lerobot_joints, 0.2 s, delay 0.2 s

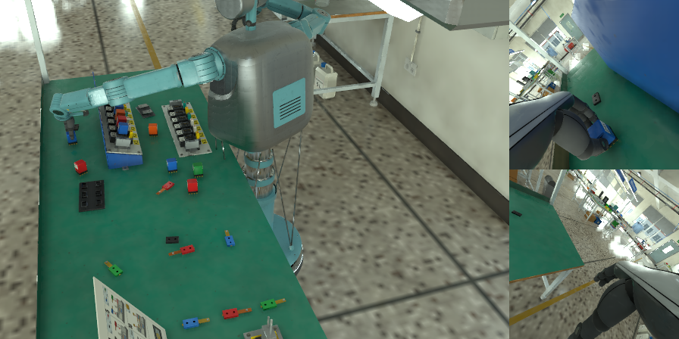R joints 62 74 -36 131 67 -87 49, 442 -320 1076, 0 0 -100, 100 0 0, 96, tips 15 -11 123, 21 104 124, 4 105 125. L joints 74 57 -93 38 137 -45 -66, 556 544 837, 0 0 -100, -92 40 0, 25, tips 15 -26 124, 21 -65 125, 4 -66 125. Torso joints 311. Base. Camera -1226 1309 1993, 56 -58 -59, -71 -71 3
{"right_j1.pos": 61.6, "right_j2.pos": 74.0, "right_j3.pos": -36.3, "right_j4.pos": 130.6, "right_j5.pos": 66.7, "right_j6.pos": -86.8, "right_j7.pos": 48.6, "right_grip.pos": 100, "right_thumb_x.pos": 15.3, "right_thumb_y.pos": -10.9, "right_thumb_z.pos": 123.4, "right_index_x.pos": 21.3, "right_index_y.pos": 104.2, "right_index_z.pos": 124.3, "right_middle_x.pos": 4.0, "right_middle_y.pos": 105.2, "right_middle_z.pos": 125.2, "left_j1.pos": 74.5, "left_j2.pos": 57.5, "left_j3.pos": -93.1, "left_j4.pos": 38.0, "left_j5.pos": 137.3, "left_j6.pos": -45.2, "left_j7.pos": -66.5, "left_grip.pos": 26, "left_thumb_x.pos": 15.5, "left_thumb_y.pos": -26.0, "left_thumb_z.pos": 124.2, "left_index_x.pos": 20.8, "left_index_y.pos": -65.5, "left_index_z.pos": 125.4, "left_middle_x.pos": 3.6, "left_middle_y.pos": -65.6, "left_middle_z.pos": 125.3, "t1.pos": 310.5, "forward.pos": 0.0, "left.pos": 0.0, "turn_left.pos": 0.0}

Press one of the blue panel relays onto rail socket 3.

{"right_j1.pos": 61.7, "right_j2.pos": 74.0, "right_j3.pos": -36.2, "right_j4.pos": 130.6, "right_j5.pos": 66.8, "right_j6.pos": -87.0, "right_j7.pos": 48.6, "right_grip.pos": 100, "right_thumb_x.pos": 14.7, "right_thumb_y.pos": -11.6, "right_thumb_z.pos": 123.2, "right_index_x.pos": 21.3, "right_index_y.pos": 104.3, "right_index_z.pos": 124.3, "right_middle_x.pos": 4.1, "right_middle_y.pos": 105.8, "right_middle_z.pos": 125.1, "left_j1.pos": 88.8, "left_j2.pos": 64.7, "left_j3.pos": -100.7, "left_j4.pos": 51.0, "left_j5.pos": 129.8, "left_j6.pos": -47.6, "left_j7.pos": -55.1, "left_grip.pos": 10, "left_thumb_x.pos": 16.5, "left_thumb_y.pos": -46.1, "left_thumb_z.pos": 117.9, "left_index_x.pos": 20.3, "left_index_y.pos": -51.9, "left_index_z.pos": 121.4, "left_middle_x.pos": 3.9, "left_middle_y.pos": -58.5, "left_middle_z.pos": 123.0, "t1.pos": 309.7, "forward.pos": -0.1, "left.pos": -0.1, "turn_left.pos": 0.0}
